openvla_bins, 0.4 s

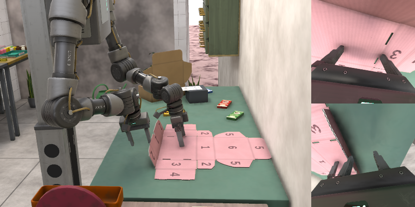R -60 151 1491, 22 83 52, -98 18 13, 59. L 116 152 1621, 23 93 27, 11 -30 95, 110. Base. Camera 654, -4 -95 -30

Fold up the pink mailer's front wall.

168 134 126 115 132 123 139 128 128 128 128 128 128 255 128 128 128
